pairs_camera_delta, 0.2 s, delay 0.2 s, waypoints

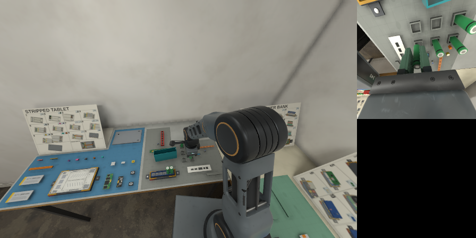R 66 202 696, 0 72 69, -12 -69 72, 17. Base. Camera 1530, 0 -72 -69

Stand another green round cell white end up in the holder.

position x=-29 y=-16 z=-38 rotation rx=-0.5 ry=-0.1 rz=+0.1 grip=-17 | base forward=+0 left=+0 turn_left=+0.0
